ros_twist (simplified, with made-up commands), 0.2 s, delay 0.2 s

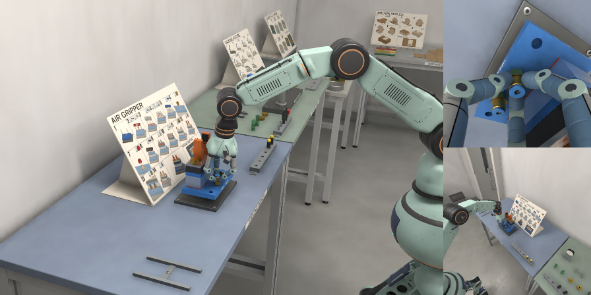R 604 184 82, 13 -4 -99, 99 0 13, 12, tips 0 -14 146, 12 7 146, -12 6 147. Base. Camera 164 1418 768, 30 -86 -41, -94 -34 3

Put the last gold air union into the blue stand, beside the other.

twist: {linear: {x: 0.000, y: 0.001, z: -0.004}, angular: {x: 0.00, y: 0.00, z: 0.00}}
gripper: {position: 0.000}
thumb: {thumb_x: 0.000, thumb_y: -0.047, thumb_z: 0.022}
index: {index_x: 0.051, index_y: 0.027, index_z: 0.029}
middle: {middle_x: -0.065, middle_y: 0.039, middle_z: 0.037}
cmd_vel: {linear: {x: 0.000, y: 0.000}, angular: {z: 0.00}}
